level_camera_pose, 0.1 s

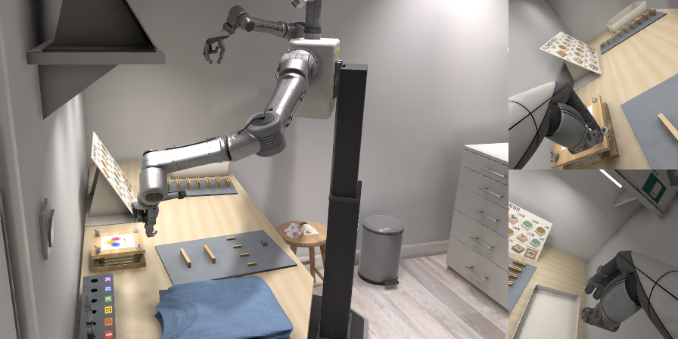R -180 219 2405, 0 100 1, -100 0 6, 22, tips 15 32 134, 26 70 136, 7 70 135, -11 43 71. L -312 651 1418, -5 99 10, 48 11 -87, 0, tips 17 -43 134, 18 -56 135, 7 -48 68, -11 -46 60. Base. Camera 772, 1 30 95, 100 -2 0
R455555851500600501400500506022t500500500i500500500m500500500r500500500 L422663605495599510548511413000t500500500i500500500m500500500r500500500 B500500500

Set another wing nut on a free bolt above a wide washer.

Rt500499501 L413664604493599510556512418000t501487495i502512495
